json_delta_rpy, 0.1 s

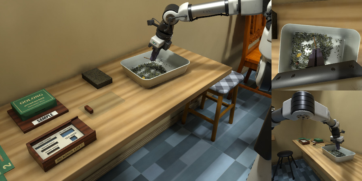R 817 16 852, 30 16 -94, 48 -88 0, 3. Base. Camera -69 535 1375, 74 -36 -57, -44 -90 -1

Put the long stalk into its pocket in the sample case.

{"arm": {"position": {"x": -10.2, "y": 21.8, "z": 5.7}, "rotation": {"roll": -0.3, "pitch": 0.3, "yaw": -4.2}, "grip": 0.04}}
